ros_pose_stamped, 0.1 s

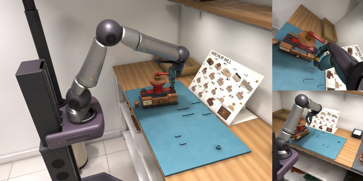R 564 58 189, 1 1 -100, 28 96 1, 13, tips 15 33 124, 24 60 125, 7 63 125, -10 43 56, -22 42 51. Base. Camera 113 -861 748, 22 83 -51, 96 -28 -5
pose: {position: {x: 0.5637, y: 0.0575, z: 0.1895}, orientation: {x: 0.143, y: 0.990, z: 0.006, w: 0.005}}
gripper: {position: 0.0130}
thumb: {thumb_x: 0.0149, thumb_y: 0.0333, thumb_z: 0.1237}
index: {index_x: 0.0235, index_y: 0.0602, index_z: 0.1251}
middle: {middle_x: 0.0067, middle_y: 0.0625, middle_z: 0.1246}
ring: {ring_x: -0.0101, ring_y: 0.0434, ring_z: 0.0556}
little: {little_x: -0.0220, little_y: 0.0422, little_z: 0.0509}
base: {forward: 0.0000, left: 0.0000, turn_left: 0.000}

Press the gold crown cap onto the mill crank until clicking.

pose: {position: {x: 0.5404, y: 0.1135, z: 0.2425}, orientation: {x: 0.144, y: 0.990, z: 0.013, w: 0.009}}
gripper: {position: 0.0004}
thumb: {thumb_x: 0.0171, thumb_y: 0.0513, thumb_z: 0.1174}
index: {index_x: 0.0214, index_y: 0.0490, index_z: 0.1213}
middle: {middle_x: 0.0062, middle_y: 0.0542, middle_z: 0.1213}
ring: {ring_x: -0.0104, ring_y: 0.0428, ring_z: 0.0557}
little: {little_x: -0.0215, little_y: 0.0418, little_z: 0.0509}
base: {forward: -0.0001, left: -0.0001, turn_left: 0.000}
